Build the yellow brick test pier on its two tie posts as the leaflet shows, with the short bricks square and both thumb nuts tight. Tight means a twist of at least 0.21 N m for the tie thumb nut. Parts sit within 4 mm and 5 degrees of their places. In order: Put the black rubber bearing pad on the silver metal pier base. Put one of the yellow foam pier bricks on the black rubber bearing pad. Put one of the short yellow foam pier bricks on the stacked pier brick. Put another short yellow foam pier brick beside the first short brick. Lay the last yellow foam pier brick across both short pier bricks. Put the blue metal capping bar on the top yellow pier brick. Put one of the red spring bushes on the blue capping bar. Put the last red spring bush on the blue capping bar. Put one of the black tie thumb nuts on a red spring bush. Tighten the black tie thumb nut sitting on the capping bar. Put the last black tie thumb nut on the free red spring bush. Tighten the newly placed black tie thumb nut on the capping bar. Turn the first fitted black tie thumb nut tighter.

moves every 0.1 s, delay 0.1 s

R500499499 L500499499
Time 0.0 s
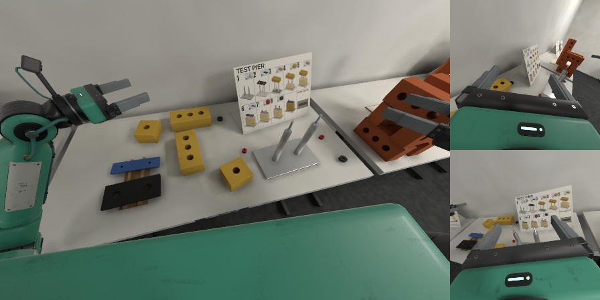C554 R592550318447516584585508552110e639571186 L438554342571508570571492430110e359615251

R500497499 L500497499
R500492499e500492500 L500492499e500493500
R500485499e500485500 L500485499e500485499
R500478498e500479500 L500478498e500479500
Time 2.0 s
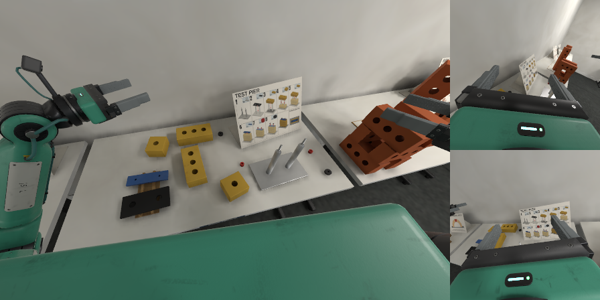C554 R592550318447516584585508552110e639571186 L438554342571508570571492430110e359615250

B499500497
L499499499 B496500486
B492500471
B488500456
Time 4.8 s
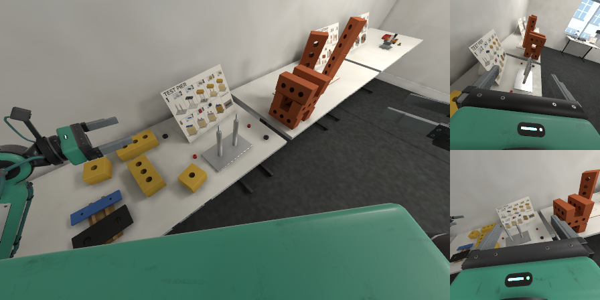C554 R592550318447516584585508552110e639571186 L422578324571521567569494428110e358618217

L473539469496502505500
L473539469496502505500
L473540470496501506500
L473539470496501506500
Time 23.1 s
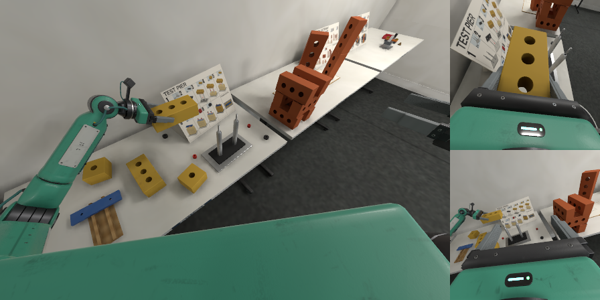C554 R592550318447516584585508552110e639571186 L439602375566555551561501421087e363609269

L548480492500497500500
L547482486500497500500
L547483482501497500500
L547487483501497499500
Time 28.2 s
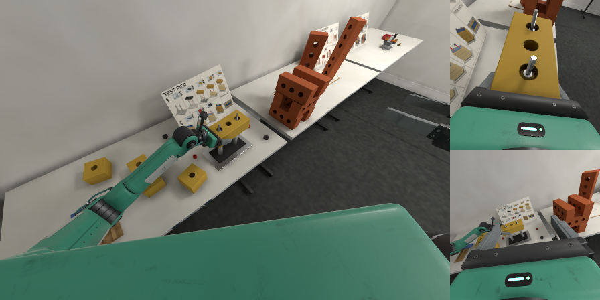C554 R592550318447516584585508552110e639571186 L495631371564552557567501425092e395629279

L501505501
L501501501500499500500
L501500501
hold
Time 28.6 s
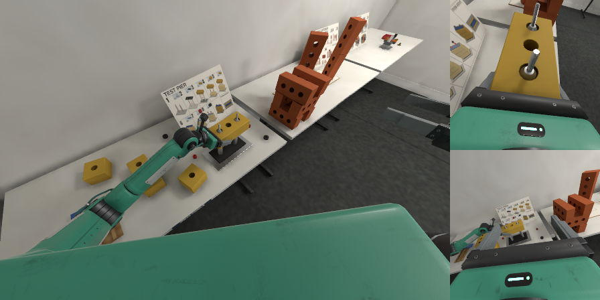C554 R592550318447516584585508552110e639571186 L495633371563552557567501425092e395630278

hold
L501496502
L501493504501500499500
L502494504
L502495504
L502499504
L502503504
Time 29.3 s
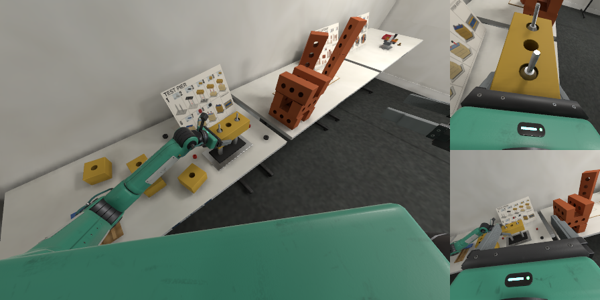C554 R592550318447516584585508552110e639571186 L495633372564553557566500425092e395629279

L502507504
L502511504
L502510504
L502510504
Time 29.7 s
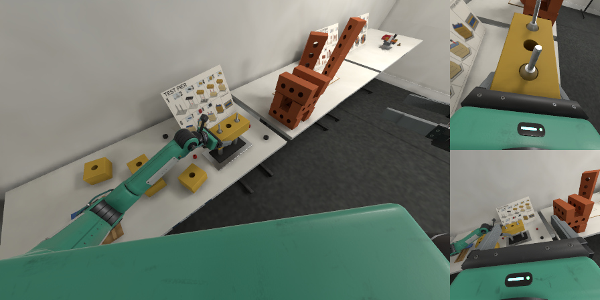C554 R592550318447516584585508552110e639571187 L495635372564552557566500425092e396630278

hold
hold
hold
L502508504
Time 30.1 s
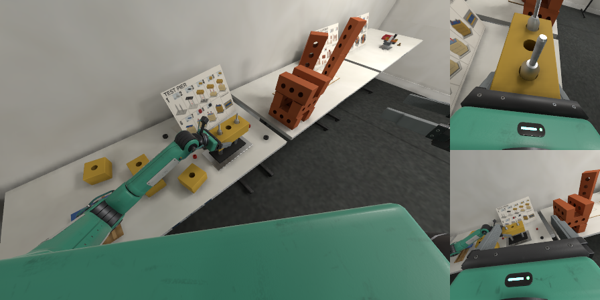C554 R592550318447516584585508552110e639571186 L495638372564552557566500425092e396631277

L501516503500500500500
L501523503
L501526504
L502525504
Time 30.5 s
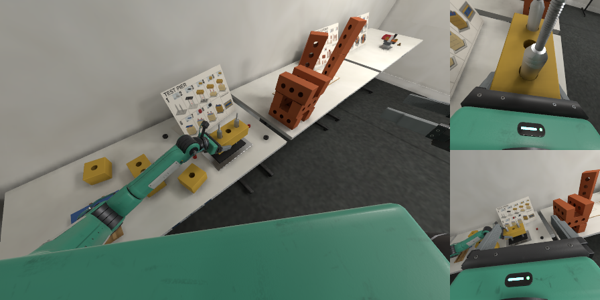C554 R592550318447516584585508552110e639571186 L495645372564552557566500425092e396632276

L502526504
L502526504e505502498
L502525504e505502499
L502520505e505502500
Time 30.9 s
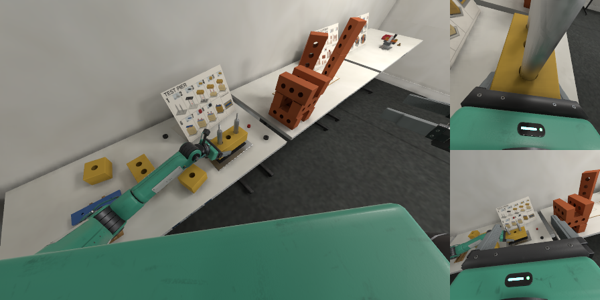C554 R592550318447516584585508552110e639571186 L495657372564552557566500425092e397634273

L502516505e505502501
L503508505e504500502
Le504500503
hold
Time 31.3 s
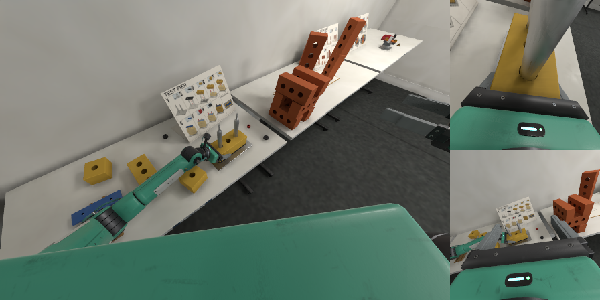C554 R592550318447516584585508552110e639571187 L495662372564552557566500425092e398635272

hold
L502501505500499499518
hold
hold
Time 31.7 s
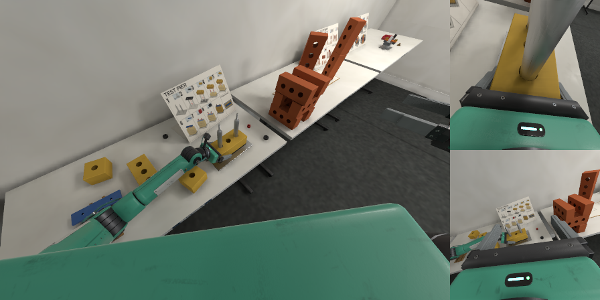C554 R592550318447516584585508552110e639571186 L495662372564552557567500425110e398635272

L502502504
R499501503499499499500 L501500503
R495508513497495497500 L495489498
R489517525494491495500 L488475491
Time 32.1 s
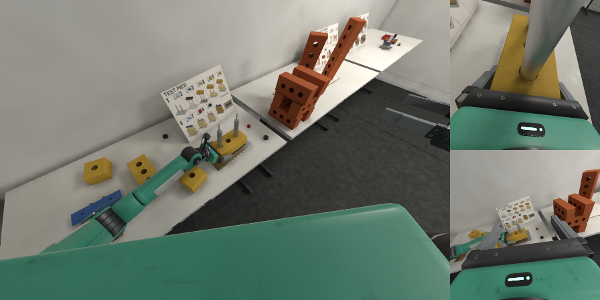C554 R592551319447517583584508553110e640570187 L495661372564552557567500425110e398635272

R483524533492488493500 L481464484500498500500
R478527534492487492500 L475461479500494500500
R471529529493489492500 L470462476500489500500
R464530522493491492500e518480556 L464464475499485500500e488506471
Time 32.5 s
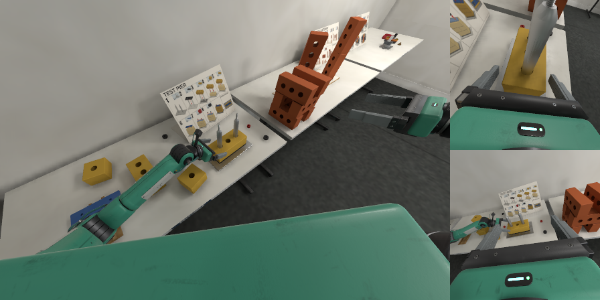C554 R584562333435532569574507566110e651562206 L486647365560552561571500430110e391635266

R459530516494493492500e513482554 L456472477499483500500e485504468
R456530512495495493500e510484553 L449481480500483500500
R454529508495496493500e506488553 L445490484500485500500
R453528505495496493500 L442496487500487500500
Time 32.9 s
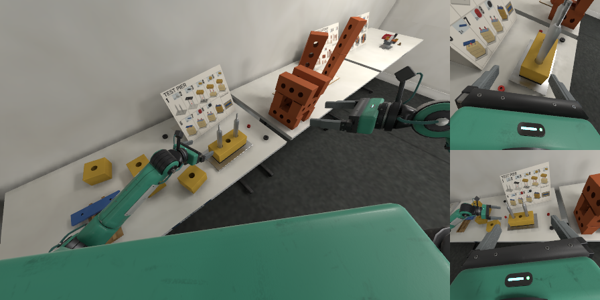C554 R567576341433545559568505573110e657554230 L467637356544553573586500449110e384637252

R453528503496495494500 L441502490500489501500
R453528500496493494500 L442505491499489501500
R452528497496491493500 L441506491499489500500e474484467
R452527495496490492500 L441505491500489500500e475482468
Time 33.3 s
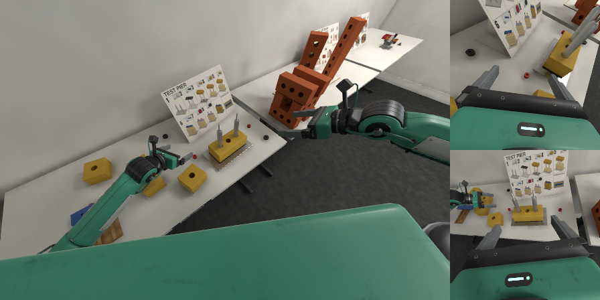C554 R547588342433555550562504579110e657553254 L442638351531554579593500464110e374633237

R453528493496489492500 L442504490500489500500e479483469
R454528491496489492500 L442503489500488500500e483484469
R455528490497492493500e474510559 L442501488500487500500e486485470
R455529489497495494500 L442499487500486501500e489486472
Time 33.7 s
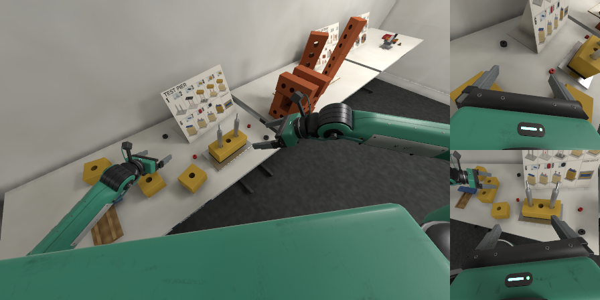C554 R527601339433565536549503587110e650558281 L417640347517554582598499480110e364625223

R455529490498497494500 L442497487500484501500e492487473
R456529491498499494500 L442496486500484500500
R457530491498501495500 L442498486499484500500
R458530491498502496500 L442499488499484501500
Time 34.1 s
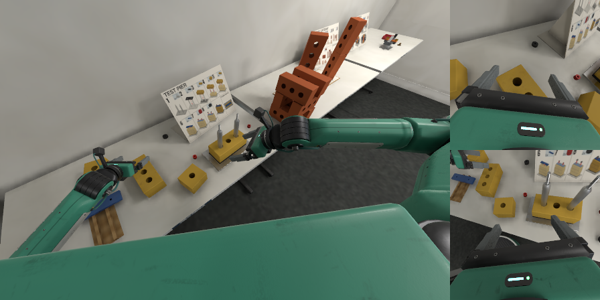C554 R507614336438572531546502589110e636565305 L392639341499554584600499502110e360618210

R458530491499503496500 L441502490500484501500e500496485
R458530491499504496500e449530533 L442505492500485500500e500497489
R458531491498504496500e447530528 L442510495499486500500e502501494
R458531491498504496500e446530522 L444513498499487500500e504504500
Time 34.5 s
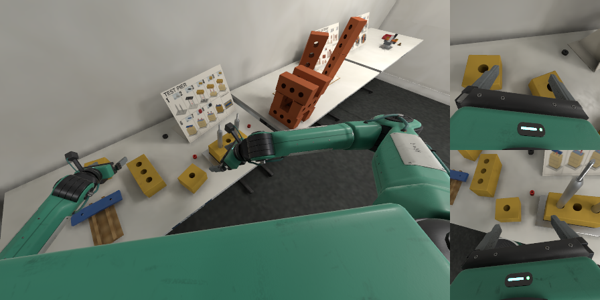C554 R489628332444576532550501586110e615578321 L367640338480555581597499524110e359615203

R459531491499504497500e446529517 L449515501500488501500e504506504
R459530491499504497500 L454514502500489501500e505508506
R462527492498504497500 L466511501500492500500e506509507
R466525493498504497500 L477507500500495500500e505508505
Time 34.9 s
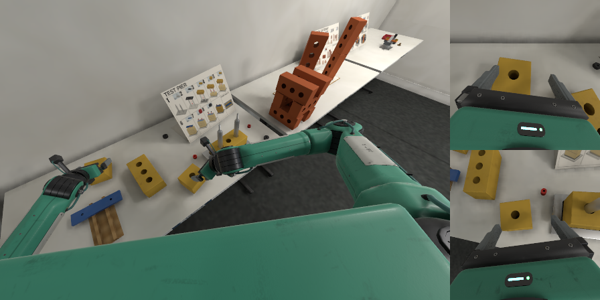C554 R471641329450580533555500583110e592591329 L346647338467556576592499540110e361617203

R475519494499503498500 L489502499
R483513495500502499500
R492505497
hold
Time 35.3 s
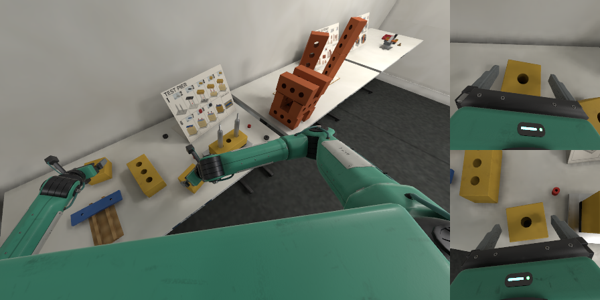C554 R460649327454582534559500581110e577598330 L341648338465556575590499543110e362618204

R501499500500500500500
L501499500
R501501500
R500511502
R499521504500501499500
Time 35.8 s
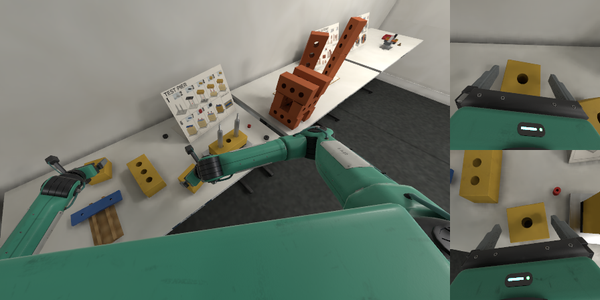C554 R460649327454582534559500581110e576598330 L341648339465556575590499543110e362619204

R497524504
R497522504
R497518503
R498513501e497504498
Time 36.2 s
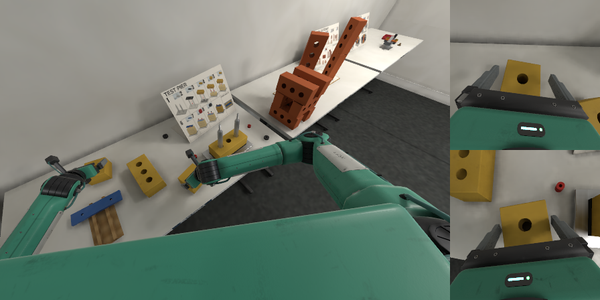C554 R459659329455583534560499580110e574603327 L341648339465556575590499543110e362619204

R499507500e498501500
Re499500500
hold
R501499500500500500485
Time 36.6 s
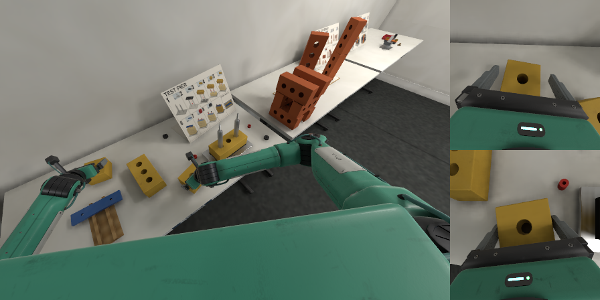C554 R458663329455582534559499580110e573605327 L341649339465556575590499543110e362619204

hold
hold
hold
R501496499
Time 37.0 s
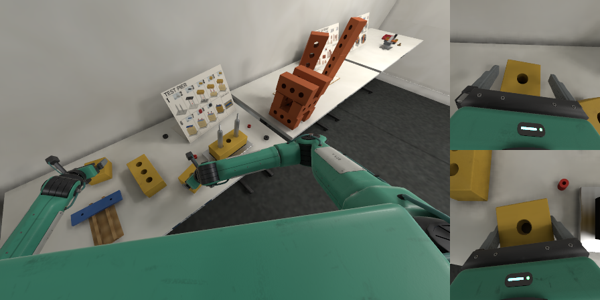C554 R458663330455583534559499580097e573605327 L341649339465556575590499543110e362619204

R502483499
R503467500
R508457503e508476512
R514453506e513471512
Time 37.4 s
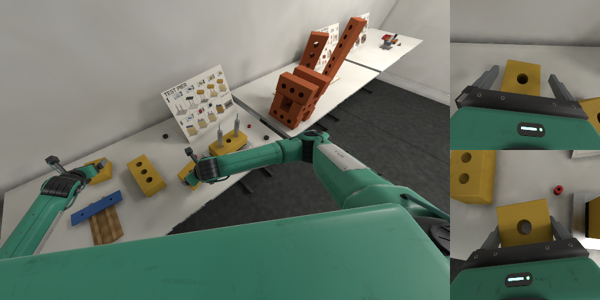C554 R459654330455582534559500580096e574602328 L341649339465556575590499543110e362619204

R518451508500501500500e516471510
R518451509e517470509
R519452509e518468508
R519452510
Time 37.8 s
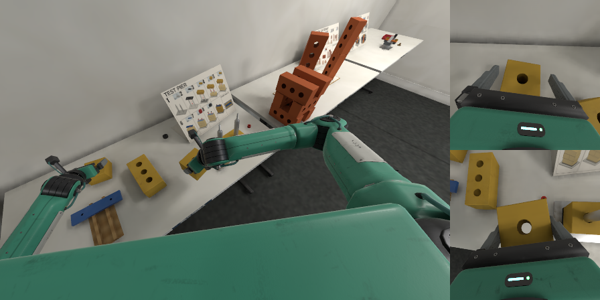C554 R466633334455582534560500580095e581589333 L341649339465556575590499543110e362619204

R519452511500501500500
R521454513500502500500
R523456517500503500500
R524459520500503500500e523472498
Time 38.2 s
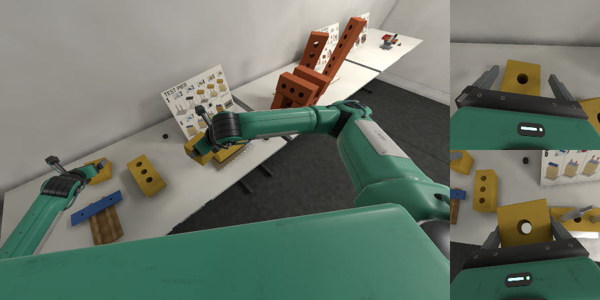C554 R474613339455582535562500579095e589576334 L341649339465556575590499543110e362619204

R527463525500505500500e525475495
R530468530500507500500e524478493
R531478535500508500500
R532484539501509500500
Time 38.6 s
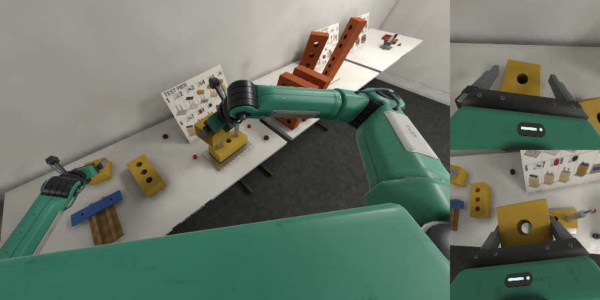C554 R486598351459582539568500573095e599565332 L341648339465556575590499543110e362618204

R533491541501508500500
R533498541500506500500
R531506540
R529510541 L501499499
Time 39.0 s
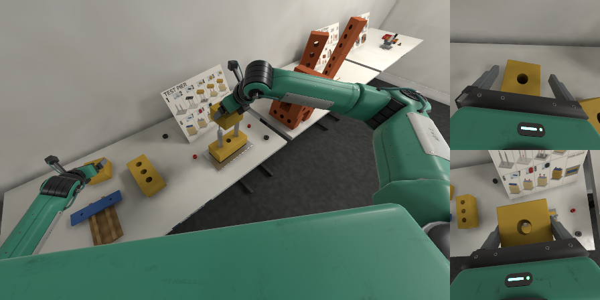C554 R499596369463582543575500566095e609563328 L341648339465556575590499543110e361618204

R525511537e512502492
R522509533
R515507522
R509507513
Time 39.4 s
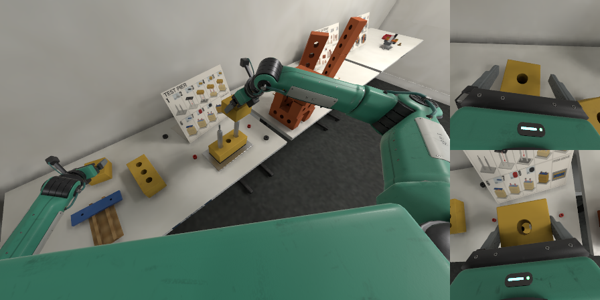C554 R509601384463582542575500566095e614565324 L341649338465556575590499543110e362619204

R504503505
R501500501
hold
hold
hold
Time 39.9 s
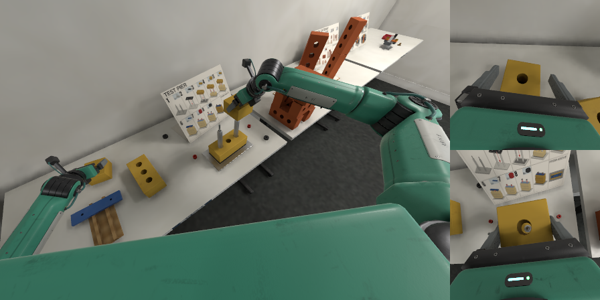C554 R511603387463582543575500566095e615566324 L341649338465556575590499543110e362619204

hold
R501499498
R501498498
hold
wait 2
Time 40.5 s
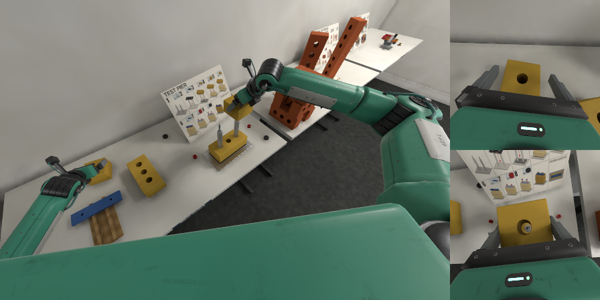C554 R511602387463582543575500566095e615566324 L341649338465556575590499543110e362619204

R501510499500501500500
R501521499
R501527499
R501527499501500500500
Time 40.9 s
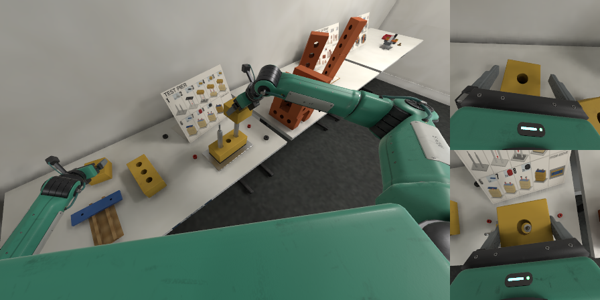C554 R511608387463582543576500565095e615568323 L341649339465556575590499543110e362619204

R501524499
R501518499
R501516499
R501517499
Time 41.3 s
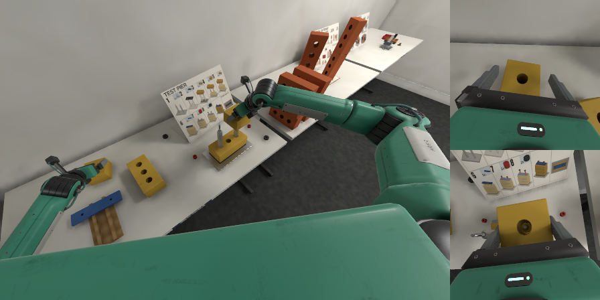C554 R511618387463582544576499566095e615573322 L341649338465556575590499543110e362619204

R501522499e498506500
R501526499500500500496e497508500
R501527499
R501528499
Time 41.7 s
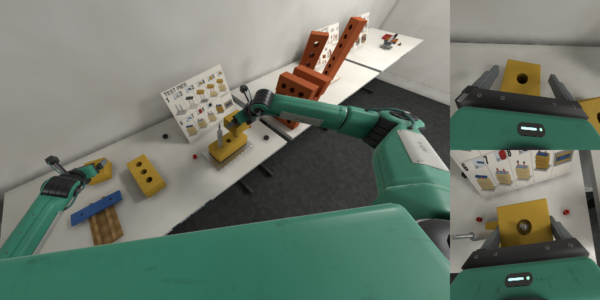C554 R511628387463582544576499566094e614576322 L341648338465556575590499543110e362619204

R501528499
R501527498
R500522499
R500516499
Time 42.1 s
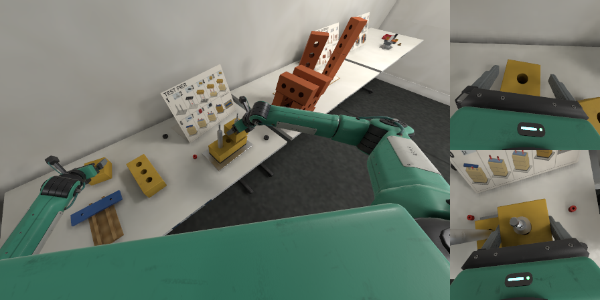C554 R511640386463582543576499565093e613582321 L341648338465556575590499543110e362619204

R501507499
hold
hold
R501500499
